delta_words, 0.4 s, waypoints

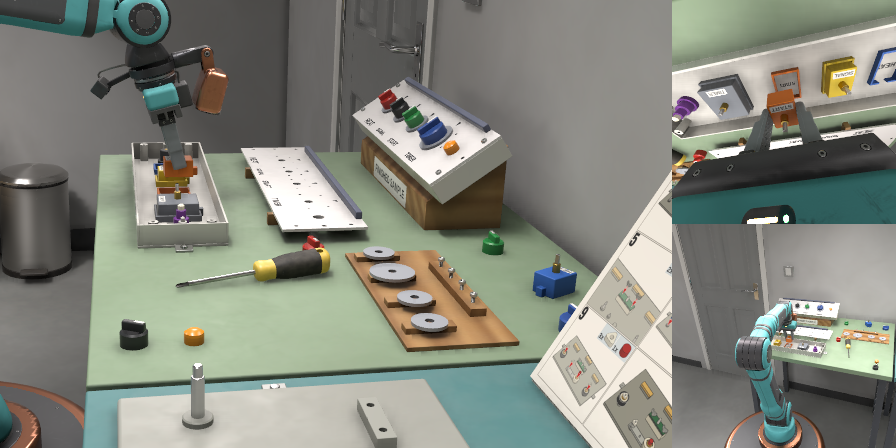R -234 377 1457, 24 97 5, -25 1 97, 33. Base. Camera 448, 1 31 95, 100 -4 0

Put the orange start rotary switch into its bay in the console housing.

R left 9 down 19 away 8 tipaway 1 cw 2 close 10 B500500500
